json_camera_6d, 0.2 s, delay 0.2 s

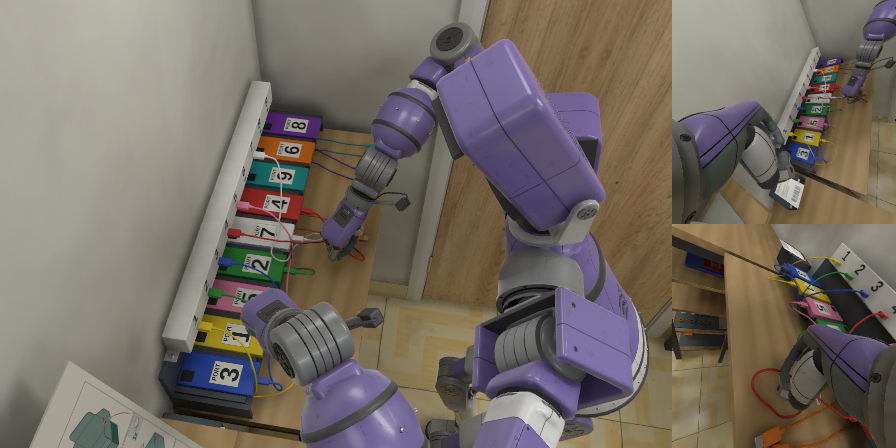R 18 65 1404, 2 55 84, -75 57 -35, 0, tips 18 39 106, 19 50 108, 7 45 63, -10 43 55. L -72 161 885, 0 58 82, 58 66 -47, 5, tips 17 -32 106, 18 -62 108, 6 -43 74, -10 -41 66. Base. Camera 2078, 0 -58 -82
{"right": {"position": [0.018, 0.065, 1.404], "rotation": [0.665, 0.616, -0.421, -0.746, 0.567, -0.348], "gripper": 0.000, "thumb": [0.018, 0.039, 0.106], "index": [0.019, 0.050, 0.108], "middle": [0.007, 0.045, 0.063], "ring": [-0.010, 0.043, 0.055]}, "left": {"position": [-0.072, 0.161, 0.885], "rotation": [0.816, -0.473, 0.333, 0.578, 0.665, -0.473], "gripper": 0.005, "thumb": [0.017, -0.032, 0.106], "index": [0.018, -0.062, 0.108], "middle": [0.006, -0.043, 0.074], "ring": [-0.010, -0.041, 0.066]}, "base": [0.000, 0.000, 0.000]}

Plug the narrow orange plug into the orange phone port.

{"right": {"position": [0.012, 0.101, 1.414], "rotation": [0.550, 0.680, -0.485, -0.835, 0.470, -0.286], "gripper": 0.000, "thumb": [0.019, 0.046, 0.103], "index": [0.021, 0.043, 0.103], "middle": [0.007, 0.045, 0.063], "ring": [-0.010, 0.042, 0.056]}, "left": {"position": [-0.072, 0.161, 0.885], "rotation": [0.816, -0.473, 0.333, 0.578, 0.666, -0.472], "gripper": 0.005, "thumb": [0.018, -0.032, 0.107], "index": [0.017, -0.061, 0.107], "middle": [0.006, -0.043, 0.074], "ring": [-0.010, -0.041, 0.066]}, "base": [0.000, 0.000, 0.000]}
